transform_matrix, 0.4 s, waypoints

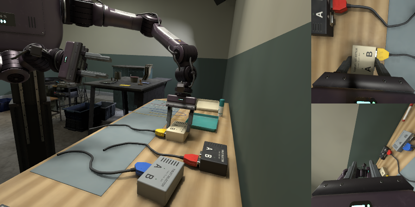R 422 215 266, 65 76 -8, 22 -29 -93, 38. L 441 490 43, 15 -21 -96, -81 -58 0, 69. Camera 938 61 299, -82 52 -25, 53 85 5
right matrix: 0.727 0.223 0.649 0.422 -0.584 -0.295 0.756 0.215 0.360 -0.929 -0.084 0.266; gripper: 0.038
left matrix: 0.564 -0.811 0.155 0.441 -0.783 -0.585 -0.213 0.490 0.263 -0.001 -0.965 0.043; gripper: 0.069

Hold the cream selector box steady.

right matrix: 0.721 0.231 0.653 0.422 -0.587 -0.298 0.753 0.215 0.368 -0.926 -0.079 0.266
left matrix: 0.570 -0.806 0.157 0.440 -0.777 -0.591 -0.217 0.489 0.268 0.001 -0.963 0.043; gripper: 0.088
